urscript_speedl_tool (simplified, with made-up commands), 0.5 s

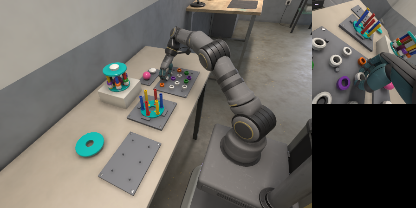R 22 513 751, 0 100 0, -69 0 -72, 19, tips 13 23 104, 18 54 105, 3 55 105. Base. Camera 545, -5 68 73, 100 7 0

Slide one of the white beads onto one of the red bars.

speedl(in_tool([0.071, 0.160, -0.111, 0.00, -0.01, -0.22]), a=5)
rq_move(242)
set_thumb([0.000, 0.001, -0.002])
set_index([0.000, 0.000, 0.000])
set_middle([0.000, 0.000, 0.000])
set_base([0.000, 0.000, 0.000])
